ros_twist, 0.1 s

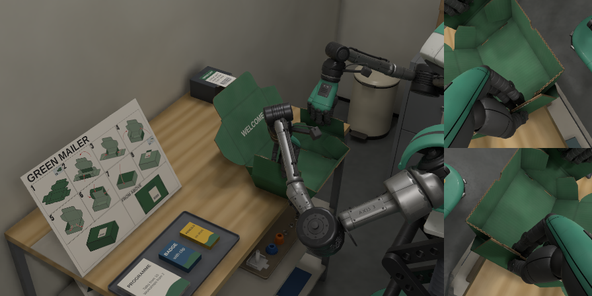R 462 -156 922, -1 -28 -96, 3 96 -28, 0, tips 15 39 125, 21 51 125, 5 52 124, -13 52 122, -27 51 109. L 457 138 920, 0 30 -96, -3 95 30, 0, tips 16 -41 123, 22 -53 124, 4 -54 125, -12 -54 122, -27 -53 109. Base. Camera -69 1288 1954, 43 -67 -60, -85 -53 -1

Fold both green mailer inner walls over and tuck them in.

right_twist: {linear: {x: 0.004, y: 0.051, z: -0.075}, angular: {x: -0.37, y: -0.02, z: -0.01}}
right_gripper: {position: 0.000}
right_thumb: {thumb_x: 0.000, thumb_y: 0.000, thumb_z: 0.000}
right_index: {index_x: 0.002, index_y: 0.019, index_z: 0.011}
right_middle: {middle_x: 0.002, middle_y: 0.006, middle_z: 0.009}
right_ring: {ring_x: 0.000, ring_y: 0.000, ring_z: 0.000}
right_little: {little_x: 0.000, little_y: 0.000, little_z: 0.000}
left_twist: {linear: {x: 0.011, y: -0.026, z: -0.075}, angular: {x: 0.46, y: -0.01, z: -0.10}}
left_gripper: {position: 0.000}
left_thumb: {thumb_x: 0.000, thumb_y: 0.000, thumb_z: 0.000}
left_index: {index_x: 0.000, index_y: 0.000, index_z: 0.000}
left_middle: {middle_x: 0.000, middle_y: 0.000, middle_z: 0.000}
left_ring: {ring_x: 0.000, ring_y: 0.000, ring_z: 0.000}
left_little: {little_x: 0.000, little_y: 0.000, little_z: 0.000}
cmd_vel: {linear: {x: 0.000, y: 0.000}, angular: {z: 0.00}}
